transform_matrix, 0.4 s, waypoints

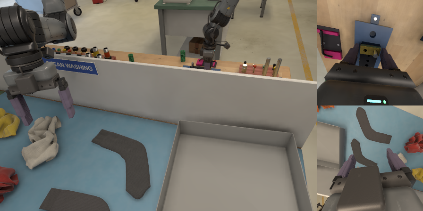R 598 -221 385, 24 0 -97, 0 -100 0, 94. L 31 392 61, 0 0 -100, 88 -48 0, 64. Base. Camera 1017 15 727, -75 6 -66, 16 98 -9
right matrix: 0.970 0.001 0.243 0.598 0.001 -1.000 0.000 -0.221 0.243 0.000 -0.970 0.385; gripper: 0.094
left matrix: 0.482 0.876 0.004 0.031 0.876 -0.482 0.001 0.392 0.003 0.003 -1.000 0.061; gripper: 0.064
base: 0.000 0.000 0.000

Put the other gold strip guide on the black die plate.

left matrix: 0.483 0.876 0.003 0.030 0.876 -0.483 0.002 0.392 0.003 0.001 -1.000 0.074
